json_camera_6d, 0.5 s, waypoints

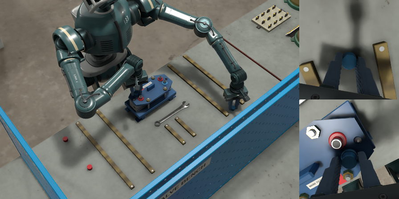R -65 -38 1799, 1 61 80, -94 28 -20, 30. L 434 39 1894, 3 72 70, -98 16 -12, 23. Base. Camera 2364, 0 -61 -80
{"right": {"position": [-0.065, -0.038, 1.799], "rotation": [0.342, 0.746, -0.572, -0.940, 0.277, -0.200], "gripper": 0.030}, "left": {"position": [0.434, 0.039, 1.894], "rotation": [0.196, 0.681, -0.706, -0.980, 0.159, -0.119], "gripper": 0.023}, "base": [0.000, 0.000, 0.000]}

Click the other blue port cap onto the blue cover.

{"right": {"position": [-0.071, -0.048, 1.779], "rotation": [0.357, 0.743, -0.567, -0.934, 0.288, -0.211], "gripper": 0.030}, "left": {"position": [0.427, 0.025, 1.881], "rotation": [0.197, 0.681, -0.705, -0.980, 0.159, -0.120], "gripper": 0.000}, "base": [0.000, 0.000, 0.000]}
